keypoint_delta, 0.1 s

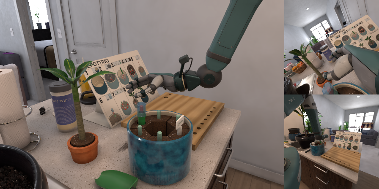R -32 230 626, -86 33 -38, -41 -1 91, 51, tips 15 15 124, 24 82 125, 6 81 125. Base. Camera 1358, -1 36 93, 100 3 0

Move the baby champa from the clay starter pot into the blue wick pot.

R461508508493487504498489496t500501500i500496500m500497500 B500500500
